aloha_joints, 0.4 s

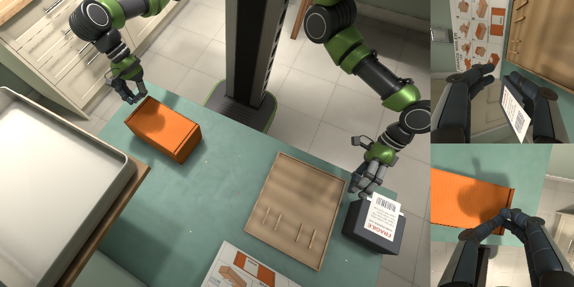R joints -3 6 105 36 -101 85, 540 -139 178, 28 -5 -96, 22 -97 12, 0, tips 0 -4 144, 12 4 146, -12 4 146. L joints 60 9 79 29 -81 -69, 479 571 124, 93 -13 -35, -36 -3 -93, 25, tips 0 22 145, 12 -21 147, -12 -21 147. Torso joints 739. Base. Camera 765 316 753, -33 -23 -91, -48 88 -5
[1.055, 0.161, 1.382, 0.502, -1.417, -1.196, 0.20, 0.000, 0.022, 0.145, 0.012, -0.021, 0.147, -0.012, -0.021, 0.147, -0.059, 0.113, 1.829, 0.629, -1.766, 1.480, 0.00, 0.000, -0.004, 0.144, 0.012, 0.004, 0.146, -0.012, 0.004, 0.146, 0.739, 0.000, 0.000, 0.000]

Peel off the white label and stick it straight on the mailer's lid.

[1.299, 0.247, 1.165, 0.616, -1.313, -1.451, 0.21, 0.000, 0.022, 0.146, 0.012, -0.021, 0.146, -0.012, -0.021, 0.147, 0.015, 0.128, 1.796, 0.730, -1.663, 1.675, 0.00, 0.000, -0.004, 0.144, 0.012, 0.004, 0.145, -0.012, 0.002, 0.146, 0.739, 0.000, 0.000, 0.000]
